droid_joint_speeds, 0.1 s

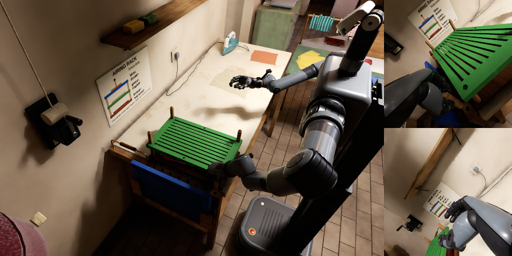R joints -10 71 -30 119 51 23 89, 504 -208 1113, 26 97 0, 97 -26 0, 40, tips 17 18 123, 26 75 124, 6 75 125, -13 40 66. L joints 11 107 -71 133 -18 -28 111, 371 326 971, 0 0 -100, -100 8 0, 11, tips 16 -33 123, 25 -61 125, 6 -60 124, -14 -43 56. Torso joints 812. Base. Camera 169 935 1885, 35 -64 -69, -88 -48 0

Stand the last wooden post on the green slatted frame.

[-0.01, 0.00, 0.00, 0.00, 0.00, 0.00, 0.00, 0.58, 0.000, 0.000, 0.000, 0.000, 0.000, 0.000, 0.000, 0.000, 0.000, 0.000, 0.000, 0.000, 0.01, 0.31, 0.07, 0.10, -0.26, 0.24, 0.19, 1.00, 0.000, 0.000, 0.000, 0.000, 0.000, 0.000, 0.000, 0.000, 0.000, 0.000, 0.000, 0.000, 0.000, 0.000, 0.000, 0.00]
